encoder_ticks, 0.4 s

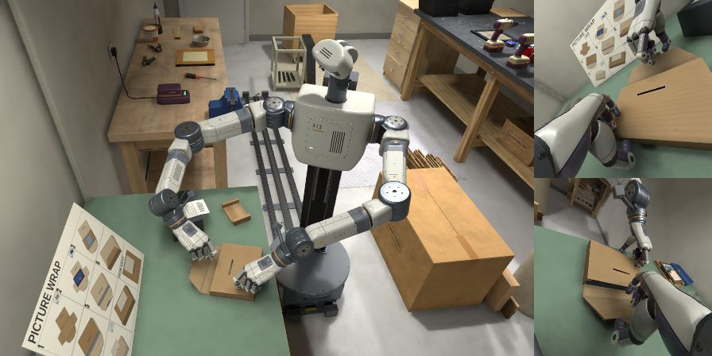R joints 75 57 -80 70 126 -63 -70, 613 -317 911, 6 15 -99, 34 93 16, 30, tips 15 16 107, 16 78 107, 6 43 74, -10 40 66, -22 39 59. L joints 84 6 -100 63 81 -27 11, 672 -138 895, 16 -19 -97, -59 77 -25, 30, tips 15 -16 107, 16 -78 107, 6 -44 74, -10 -41 66, -21 -39 60. Torso joints 666. Camera 1313 51 1900, -75 -17 -64, -26 97 4
2900,2694,1140,2842,3481,1330,1251,30,15,16,107,16,78,107,6,43,74,-10,40,66,-22,39,59,3002,2116,908,2762,2966,1744,2168,30,15,-16,107,16,-78,107,6,-44,74,-10,-41,66,-21,-39,60,666

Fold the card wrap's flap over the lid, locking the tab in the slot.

2883,2705,1173,2868,3526,1346,1246,27,21,17,105,16,79,108,6,44,74,-10,40,66,-21,39,59,2997,2097,901,2745,2967,1734,2176,14,22,-17,103,17,-68,108,6,-44,74,-10,-41,66,-21,-39,60,666
